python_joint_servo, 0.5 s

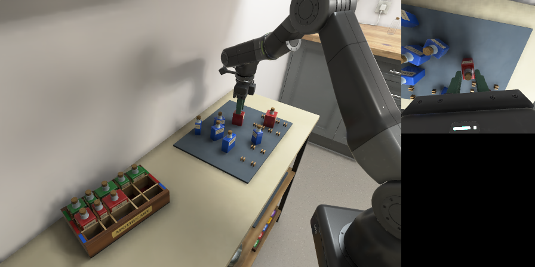R joints 52 58 60 0 62 -40, 400 -538 82, 0 0 -100, -20 -98 0, 30. Torso joints 470. Base. Camera 432 375 638, 10 -79 -61, -99 -16 4
arm.servo_j([0.904, 1.012, 1.050, 0.001, 1.082, -0.702])
arm.gripper.move(0.030)
torso.move(0.470)
base.move(0.000, 0.000, 0.000)

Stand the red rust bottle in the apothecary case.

arm.servo_j([0.905, 1.008, 1.056, 0.004, 1.072, -0.704])
arm.gripper.move(0.000)
